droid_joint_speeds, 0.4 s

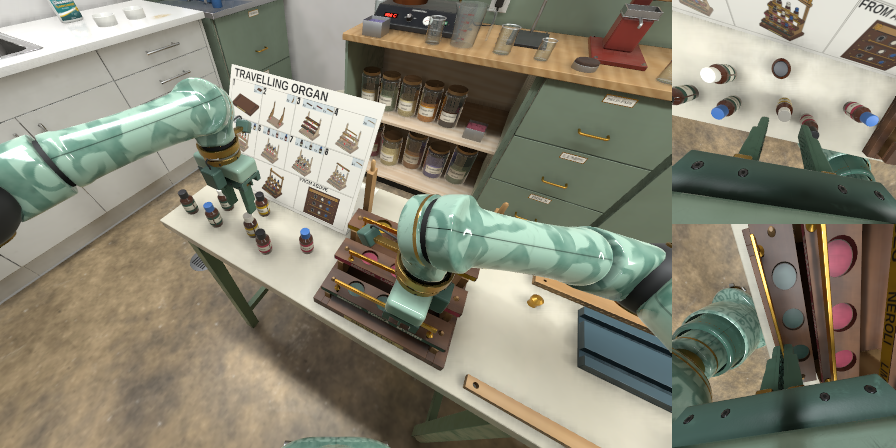R joints 69 33 -72 132 120 -135 81, 343 -107 92, -1 1 -100, 87 -49 -2, 3. L joints 89 34 -81 81 117 -111 53, 576 204 110, 0 0 -100, -48 -88 0, 42. Torso joints 269. Base. Head 0 50. Camera 172 0 519, 64 0 -77, 0 -100 0

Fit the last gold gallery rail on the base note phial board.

[-0.08, 0.00, 0.00, -0.02, -0.09, 0.01, -0.05, 1.00, 0.00, 0.00, 0.00, 0.00, 0.00, 0.00, 0.00, 0.62, 0.000, 0.000, 0.000, 0.000, 0.00, 0.00]
